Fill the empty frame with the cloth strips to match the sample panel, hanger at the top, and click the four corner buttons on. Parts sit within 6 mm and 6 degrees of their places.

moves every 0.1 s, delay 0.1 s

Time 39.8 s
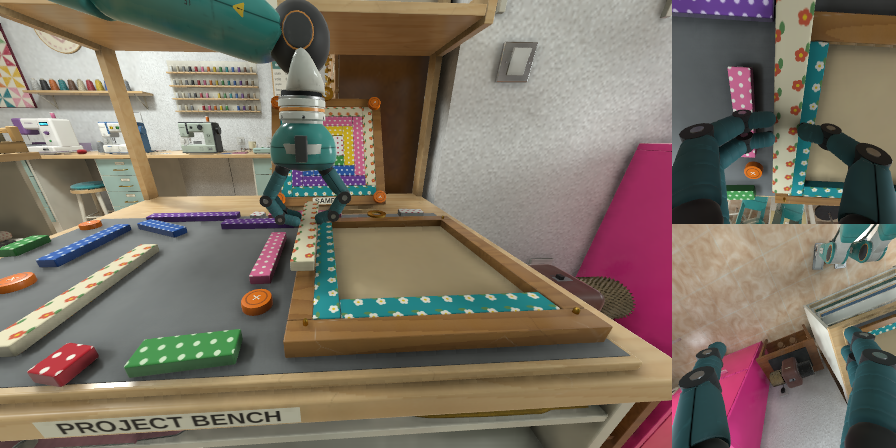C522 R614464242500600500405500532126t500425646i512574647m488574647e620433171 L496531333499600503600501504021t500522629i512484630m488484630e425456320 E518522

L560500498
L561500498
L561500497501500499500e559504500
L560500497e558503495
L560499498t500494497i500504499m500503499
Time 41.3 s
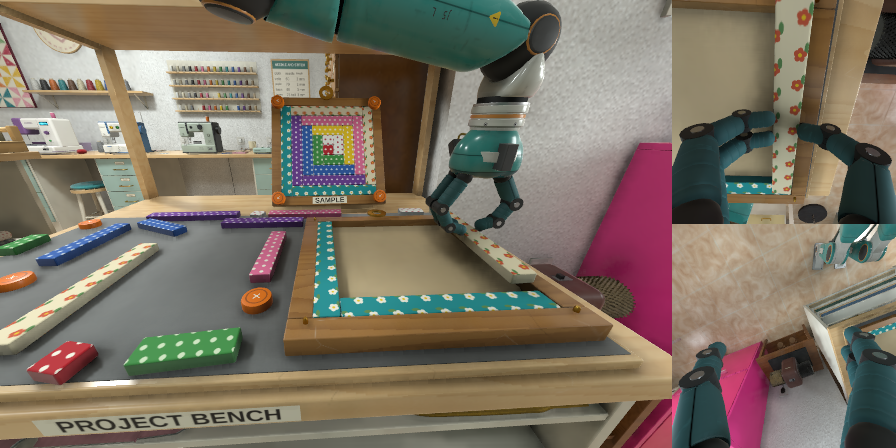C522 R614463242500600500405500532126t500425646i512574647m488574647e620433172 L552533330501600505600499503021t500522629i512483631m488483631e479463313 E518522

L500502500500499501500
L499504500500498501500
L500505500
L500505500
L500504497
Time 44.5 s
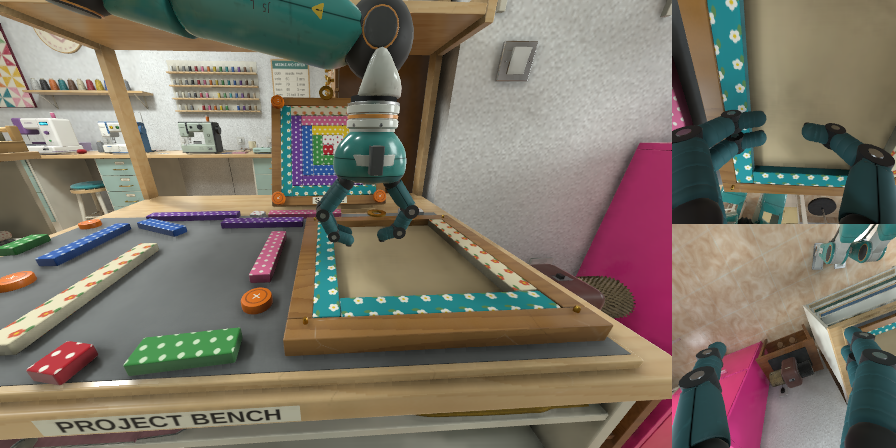C522 R614463242500600501405500532126t500425646i512574647m488574647e620433171 L501534322499600501600501505035t500526630i512475631m488475631e429457321 E518522

L440501490e443492484
L440500491499499501500e446492480
L440500491e446492475
L441500490e449492470
L440498491500500501500e450488464
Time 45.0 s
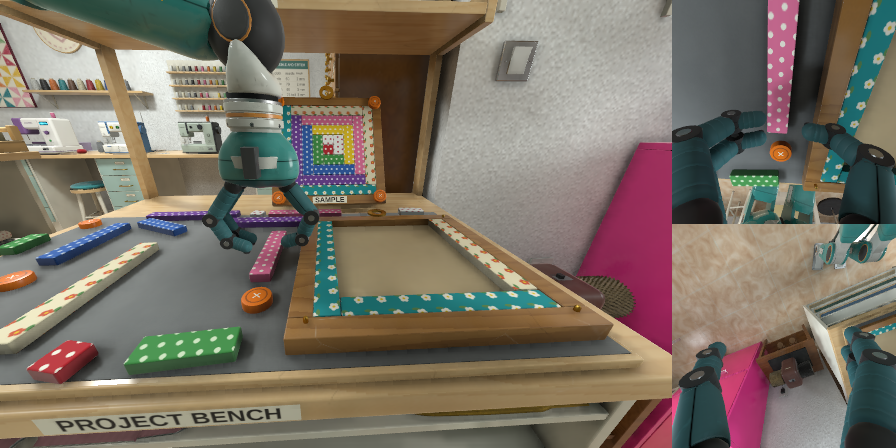C522 R614463242500600501405500532126t500425646i512574647m488574647e620433172 L471533318498600500600502506035t500526630i512475631m488475631e398452309 E518522

L440501490e452489459
L440500491500500501500e458487455
L439503492
L442504493
L453506494500500501500
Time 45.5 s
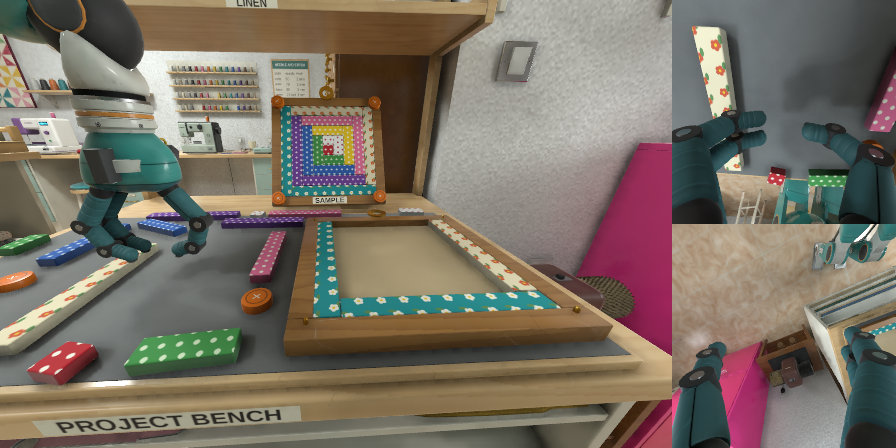C522 R614463242500600500405500532126t500425646i512574647m488574647e620433172 L438535314497600500600503506035t500526630i512475631m488475631e375446284 E518522

L466508494
L480506496
L491503497500500501500
L497502498
hold
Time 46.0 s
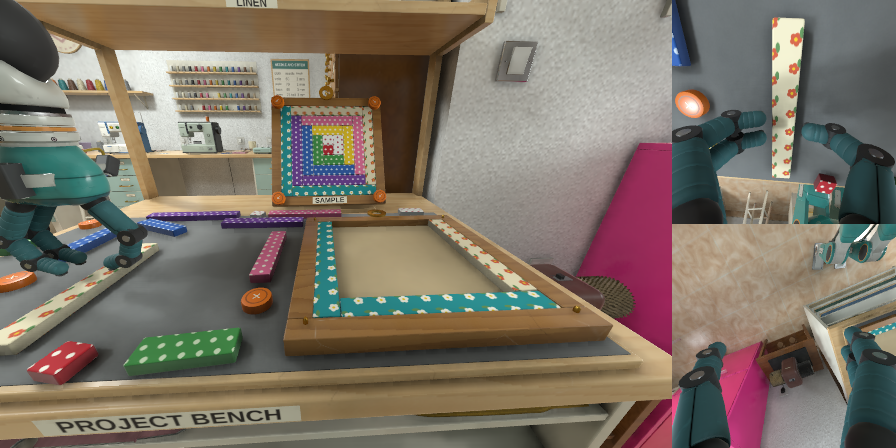C522 R614463242500600500405500532126t500425646i512574647m488574647e620433172 L424537312496600501600504506035t500526630i512475631m488475631e371444276 E518522

hold
hold
hold
L501505500499500500500
L501510500
L500510500
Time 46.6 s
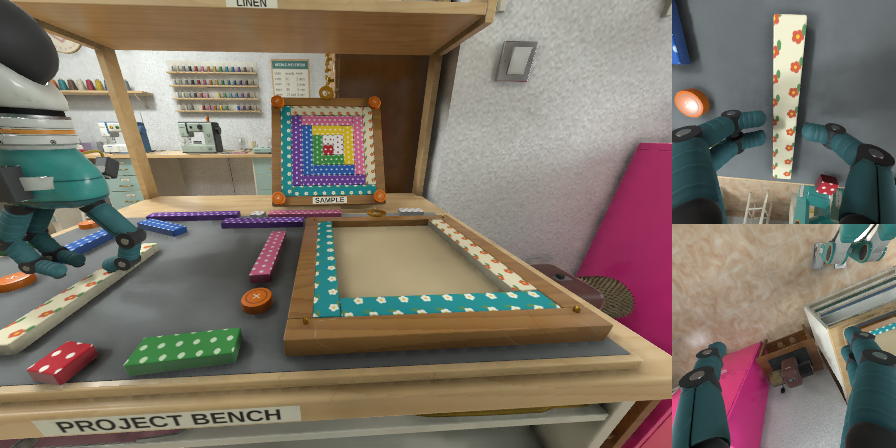C522 R614463242500600500405500532126t500425646i512574647m488574647e620433172 L424539311496600500600504505035t500526630i512475631m488475631e372445278 E518522

L500506500500499500500
hold
hold
hold
L499501500t500495500i500505500m500506500
hold
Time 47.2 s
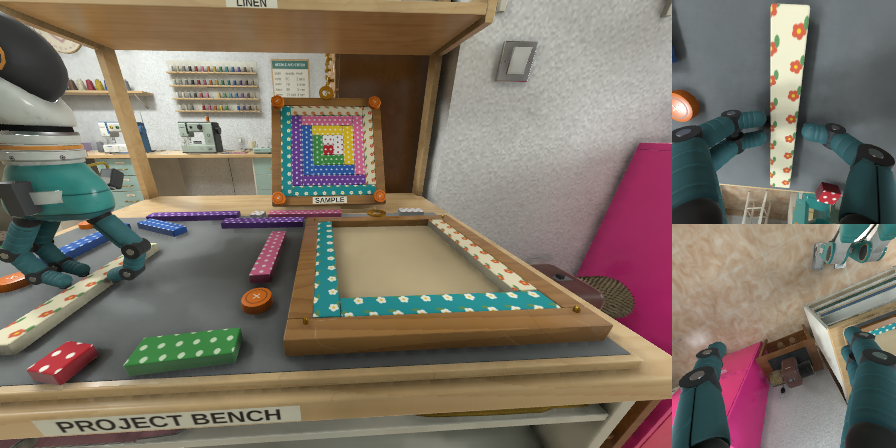C522 R614463242500600500405500532126t500425646i512574647m488574647e620433172 L424542311496600499600504506031t500524630i512477631m488477631e372445278 E518522

Li500505500
Lt500497500i500505500m500506500
Li500505500
Lt500502499i500501500m500501499
Lt500500498i500501499m500502498
Lt500499498
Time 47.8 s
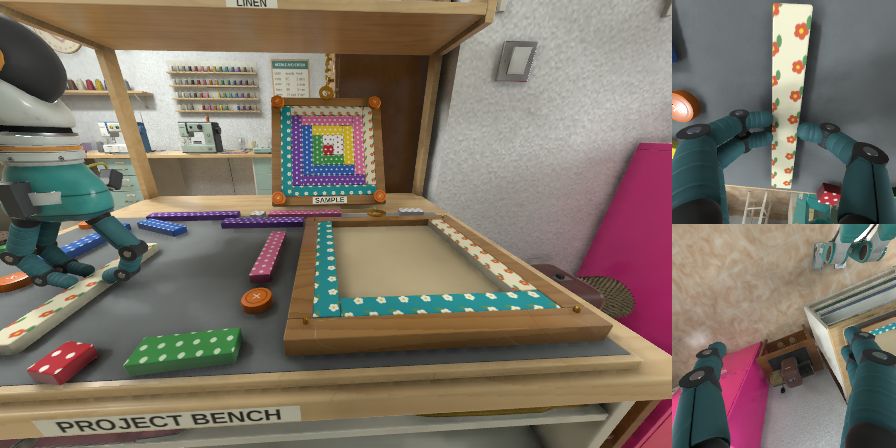C522 R614463242500600500405500532126t500425646i512574647m488574647e620433172 L424541311496600499600504506024t500523629i512482630m488482630e372445278 E518522

hold
Lt500497499i500503499m500503499
Lt500497500m500503500
hold
Lt500497500
L500496500
L501490500m500503499
L505484502500498500500t500496499i500503500m500503499
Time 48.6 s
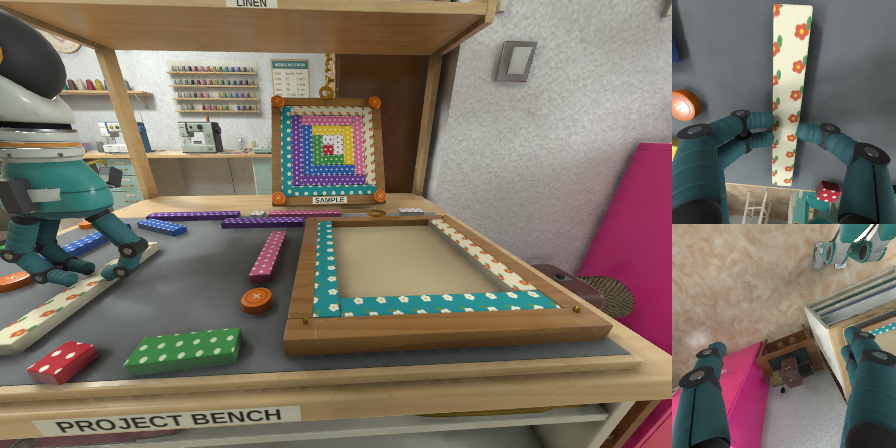C522 R614463242500600500405500532126t500425646i512574647m488574647e620433172 L425539311496600499600504506021t500521629i512483630m488483631e372445277 E518522

L511481506500494500500i500503499m500504498
L527481513501488500500t500495498i500504499
L543485519501481500500t500494497i500505498m500505498
L553492523501476500500
L556498524501474499500e538511550
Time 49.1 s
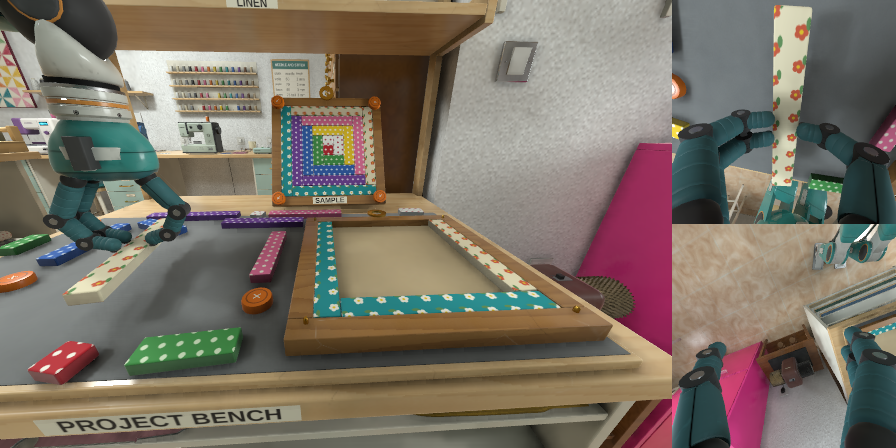C522 R614463242500600500405500532126t500425646i512574647m488574647e620433172 L445531320496600500592504538021t500521630i512483630m488483631e380448291 E518522

L558500524501474499500e543509548
L558500525502474500500e546510543
L558500525502473500500e552509539
L558500525501473500500
L558500525501474500500
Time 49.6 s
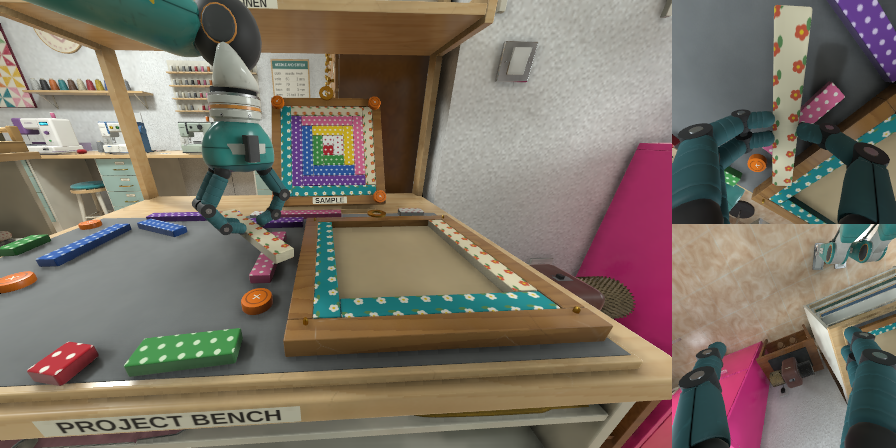C522 R614463242500600500405500532126t500425646i512574647m488574647e620433171 L474531332496600499566503575021t500521630i512483630m488483631e407453314 E518522

L558501524502474500500
L557500524502474500500
L557500525502474500500
L557500525502474500500
L556500524502475500500
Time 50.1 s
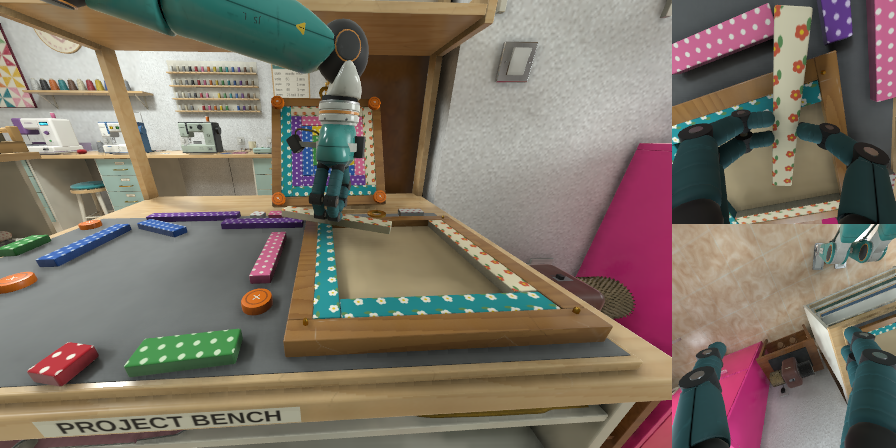C522 R614463242500600500405500532126t500425646i512574647m488574647e620433172 L507531345496600499522502598021t500521630i512483630m488483631e440459322 E518522

L546503520502480501500
L532506514502485501500
L518505509502491500500
L508503505501496499500
L503502502
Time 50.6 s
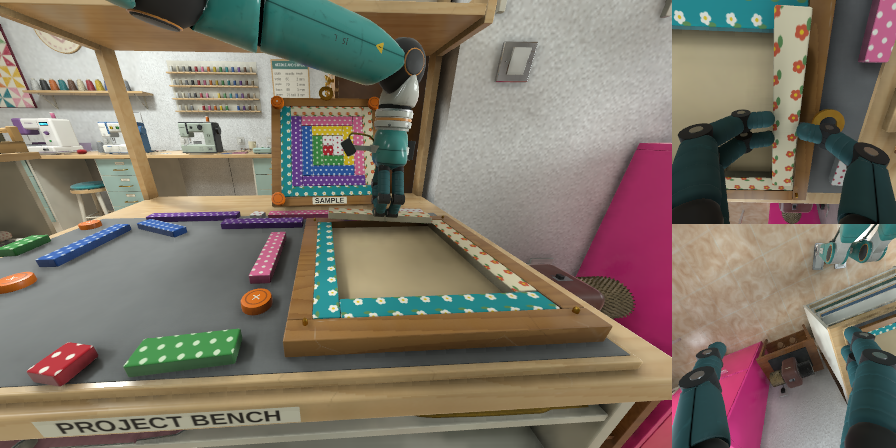C522 R614463242500600500405500532126t500425646i512574647m488574647e620433172 L523533352495600499497501600021t500521630i512483630m488483631e459463320 E518522

hold
hold
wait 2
L499502500
L499503499500499500500
L500505499
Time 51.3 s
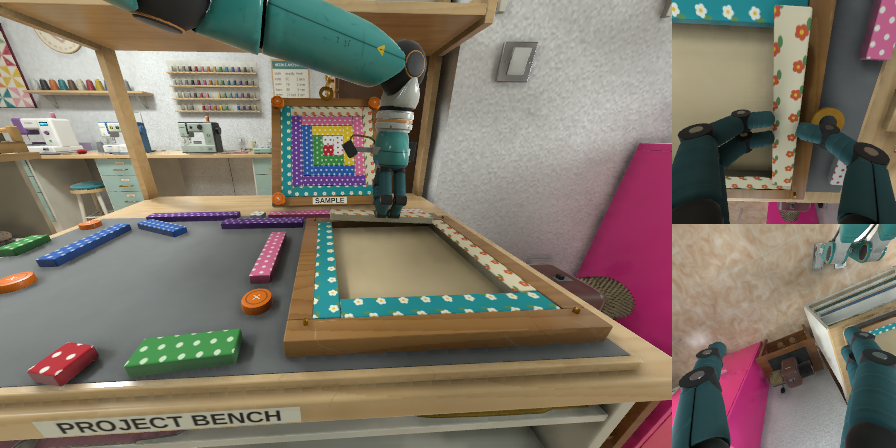C522 R614463242500600500405500532126t500425646i512574647m488574647e620433171 L523534352495600500497500600021t500521630i512483630m488483631e459463320 E518522

L501505500
L503504500
L505502500
L504502500500500497500
L501503500501500495500
